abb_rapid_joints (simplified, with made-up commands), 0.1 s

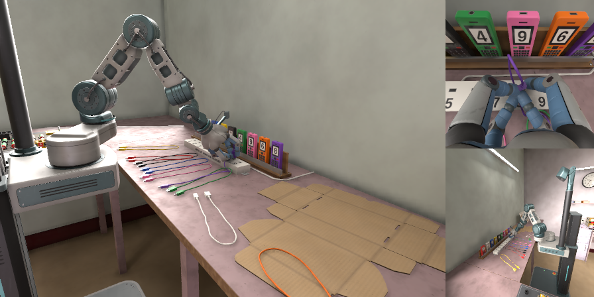R joints -52 88 33 126 -22 -15 102, 601 -34 48, 67 -3 -74, -54 -70 -46, 0, tips 0 -10 149, 24 0 157, 0 5 149, -10 0 152. Torso joints 577. Base. Camera -40 -921 416, 54 79 -30, 83 -56 1
MoveAbsJ [-52.4,88.0,32.7,125.9,-21.9,-14.8,102.0], v10, fine, tool0;
g_MoveTo 0.0;
Set_thumb [0.0,-10.5,149.4];
Set_index [24.0,0.0,157.4];
Set_middle [0.0,4.6,149.4];
Set_ring [-10.0,0.0,152.3];
Set_torso [577.1];
Set_base [0.0,0.0,0.0];

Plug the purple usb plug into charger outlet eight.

MoveAbsJ [-52.0,87.2,34.5,125.4,-21.6,-14.4,102.2], v100, fine, tool0;
Set_thumb [0.0,10.8,135.0];
Set_index [-28.0,0.0,113.3];
Set_middle [0.0,-27.9,117.5];
Set_ring [27.9,0.0,116.4];
Set_torso [576.1];
